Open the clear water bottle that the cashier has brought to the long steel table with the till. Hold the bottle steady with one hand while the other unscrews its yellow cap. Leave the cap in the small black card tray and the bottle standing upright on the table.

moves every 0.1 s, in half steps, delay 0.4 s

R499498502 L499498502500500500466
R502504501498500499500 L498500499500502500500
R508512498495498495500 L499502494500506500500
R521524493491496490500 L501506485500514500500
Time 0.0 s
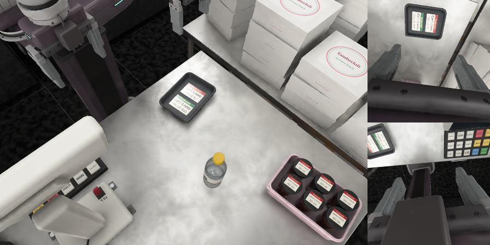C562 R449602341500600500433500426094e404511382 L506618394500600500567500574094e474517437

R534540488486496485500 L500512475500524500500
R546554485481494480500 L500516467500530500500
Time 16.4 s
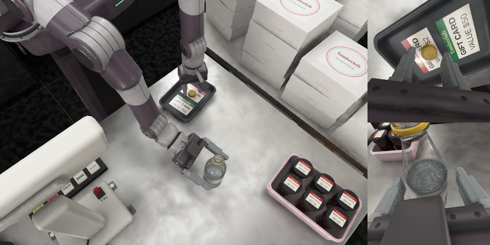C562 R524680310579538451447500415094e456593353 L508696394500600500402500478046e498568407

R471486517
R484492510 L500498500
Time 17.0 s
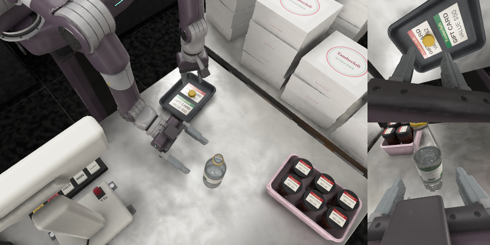C562 R510674319579538451447500415094e454584354 L508683394500600500402500478046e496559409

hold
hold
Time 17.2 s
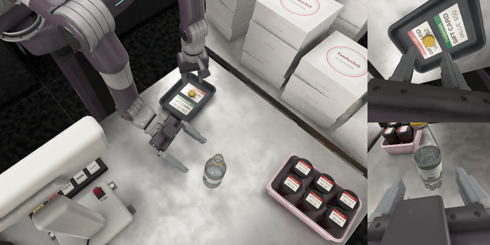C562 R510674320579538451447500415094e454584354 L508683394500600500402500478046e496559409

hold
hold
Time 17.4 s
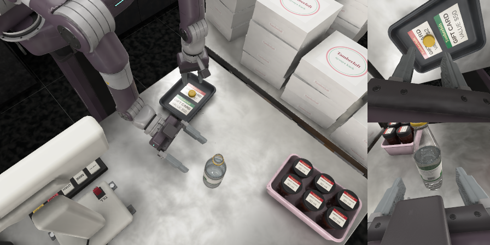C562 R510674320579538451447500415094e454584354 L508683394500600500402500478046e496559409

hold
hold
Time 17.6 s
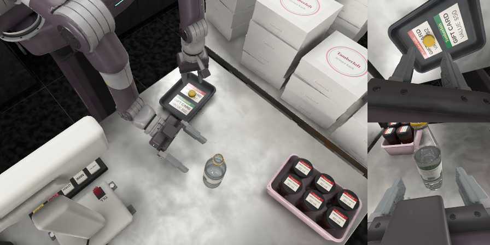C562 R510674320579538451447500415094e454584354 L508683394500600500402500478046e496559409

hold
hold
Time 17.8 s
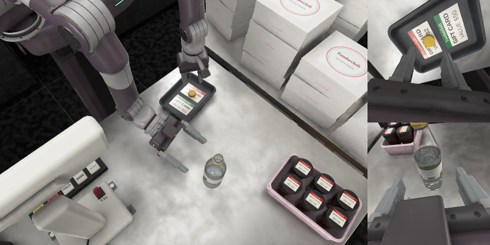C562 R510674320579538451447500415094e454584354 L508683394500600500402500478046e496559409

hold
hold
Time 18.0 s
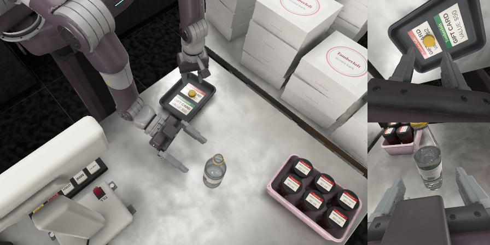C562 R510674320579538451447500415094e454584354 L508683394500600500402500478046e496559409

hold
hold
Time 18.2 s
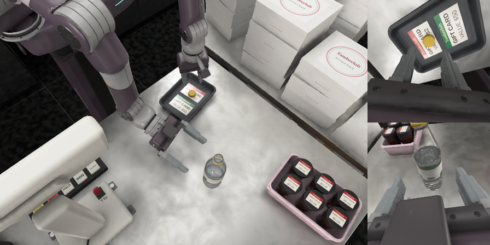C562 R510674320579538451447500415094e454584354 L508683394500600500402500478046e496559409

hold
hold
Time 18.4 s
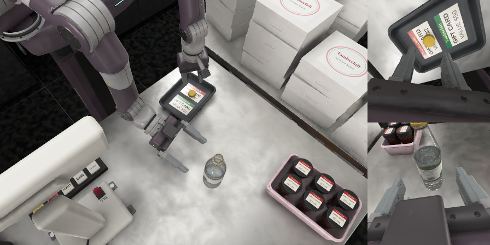C562 R510674320579538451447500415094e454584354 L508683394500600500402500478046e496559409

hold
hold
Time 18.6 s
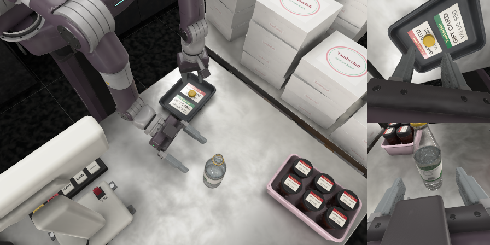C562 R510674320579538451447500415094e454584354 L508683394500600500402500478046e496559409

done
